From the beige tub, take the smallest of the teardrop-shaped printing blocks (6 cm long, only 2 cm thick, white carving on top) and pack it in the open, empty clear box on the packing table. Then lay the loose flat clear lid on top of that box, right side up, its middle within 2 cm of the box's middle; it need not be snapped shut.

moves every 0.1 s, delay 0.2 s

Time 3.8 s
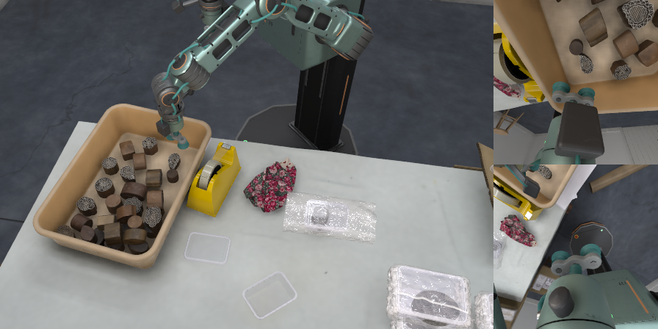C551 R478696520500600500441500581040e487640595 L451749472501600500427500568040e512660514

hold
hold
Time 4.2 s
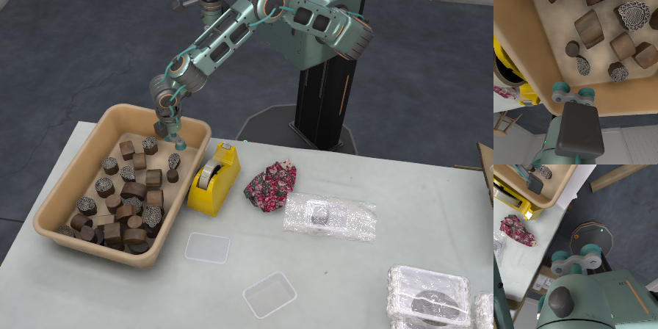C551 R478696520500600500441500581040e487640595 L450750472500600500427500568040e511662513

L499539500500501500500
L500538500
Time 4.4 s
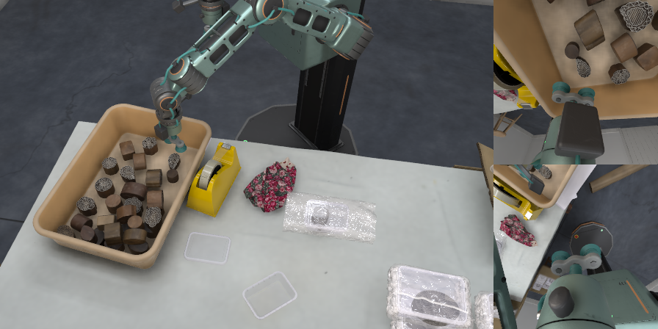C551 R478696520500600500441500581040e487640595 L450756472500600500427500568040e509665512

L501533500
L500525500
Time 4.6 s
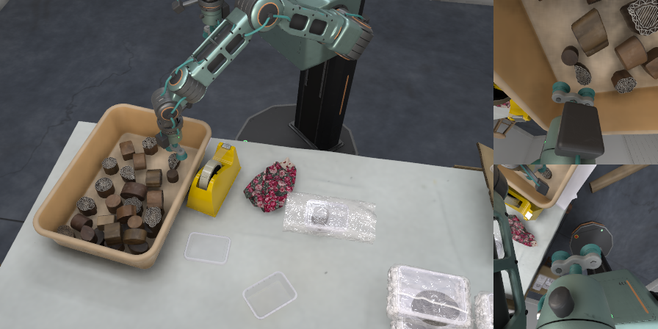C551 R478696520500600500441500581040e487640595 L450762472500600500427500569000e508667512

L499516500
L500509500
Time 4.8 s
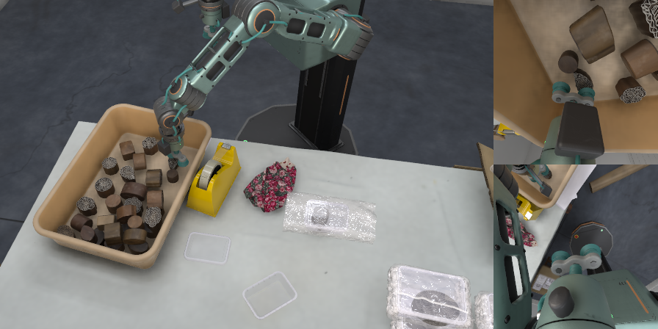C551 R478696520500600500441500581040e487640595 L450769472500600500427500569000e506671511

hold
hold
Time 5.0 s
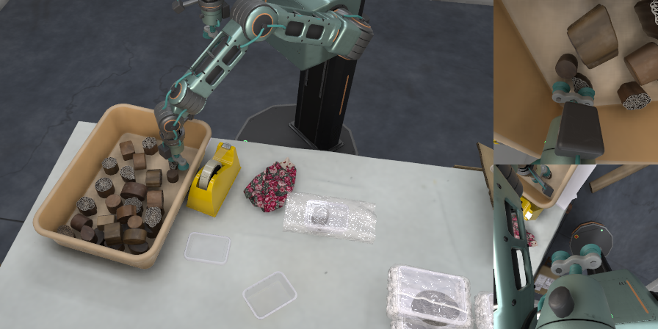C551 R478696520500600500441500581040e487640595 L450772472500600500427500569000e505674510

hold
L500500500
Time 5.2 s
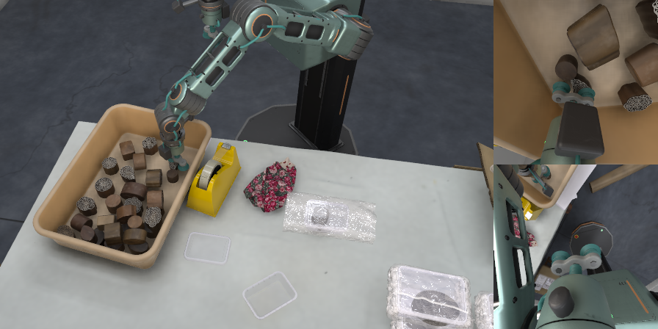C551 R478696520500600500441500581040e487640595 L450772472500600500427500569000e505674510

L500502500
L500503500
L500503500
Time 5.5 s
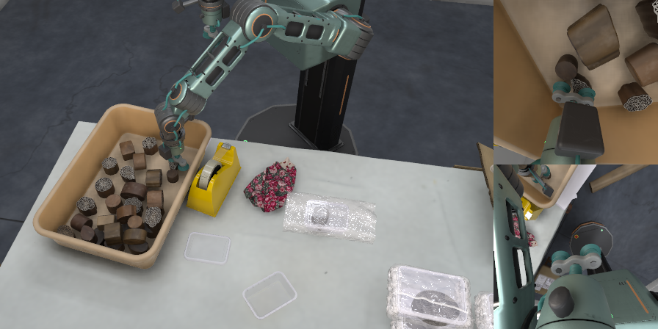C551 R478696520500600500441500581040e487640595 L450772472500600500427500569000e505674510

L500499500
hold
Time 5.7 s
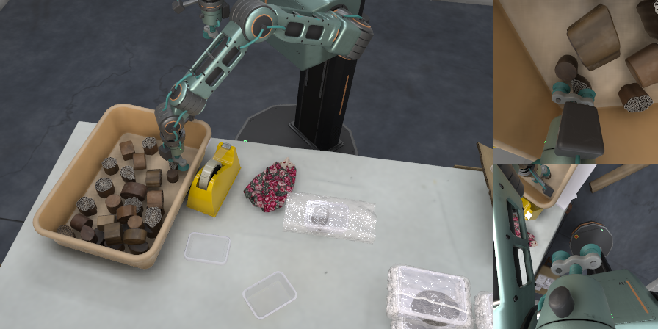C551 R478696520500600500441500581040e487640595 L450773472500600500427500569000e504674510

hold
hold
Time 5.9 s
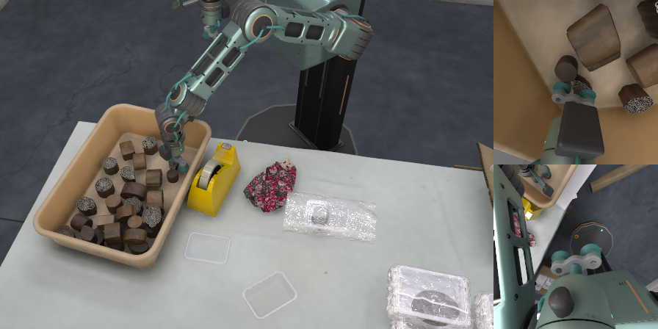C551 R478696520500600500441500581040e487640595 L450773472500600500427500569000e505674510

hold
hold
L500498500
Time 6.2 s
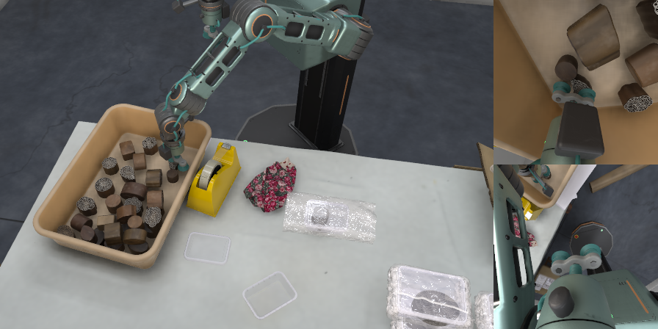C551 R478696520500600500441500581040e487640595 L450773472500600500427500569000e505674510

L500495500
L502495499
L503497498
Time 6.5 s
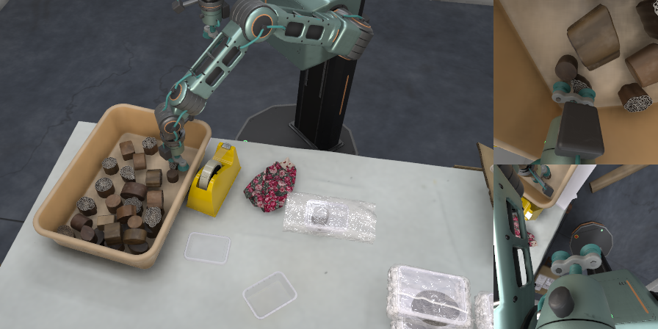C551 R478696520500600500441500581040e487640595 L450772472500600500427500569000e505674510

L502501498
L501503499
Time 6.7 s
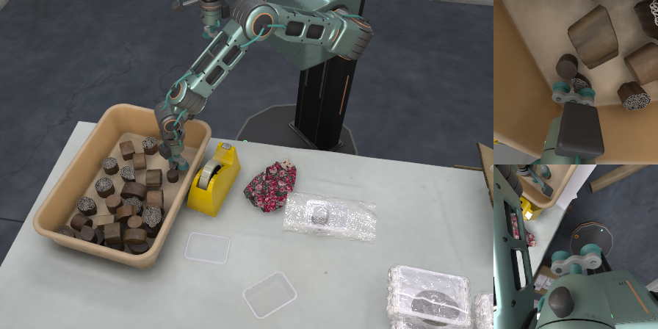C551 R478696520500600500441500581040e487640595 L451771472500600500427500569000e505673510

L500504499
L500504500
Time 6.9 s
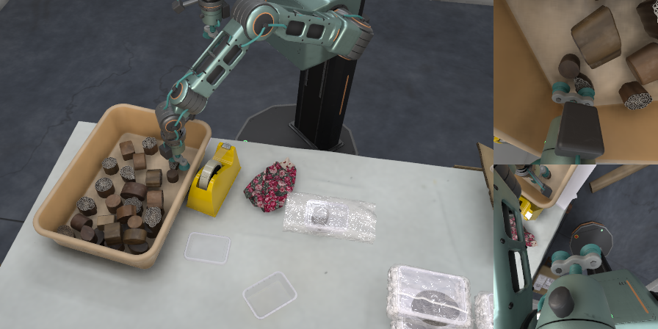C551 R478696520500600500441500581040e487640595 L451772471500600500427500569000e505673510

hold
hold
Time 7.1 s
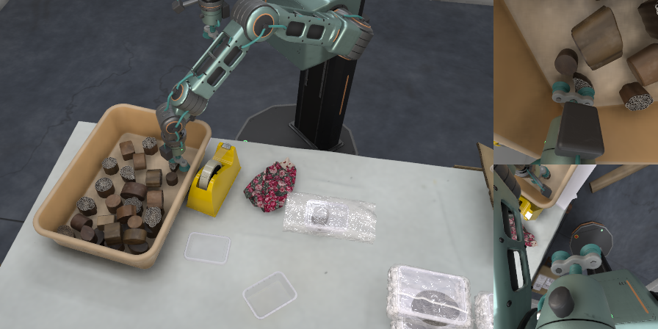C551 R478696520500600500441500581040e487640595 L451772471499600501427498569000e505673509

hold
L501487502
